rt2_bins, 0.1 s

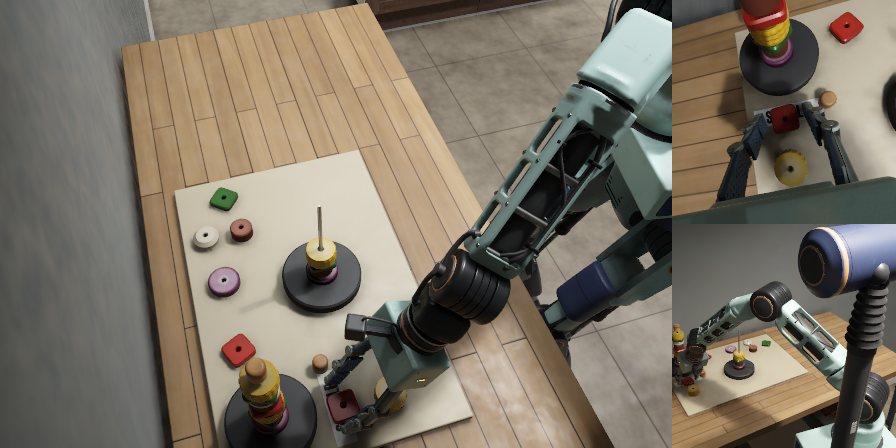R 615 389 44, 49 11 -87, 22 -97 1, 60. Base. Camera 660 650 844, -6 -57 -82, -99 11 0

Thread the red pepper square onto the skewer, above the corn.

0 128 129 127 128 128 128 144 128 128 128
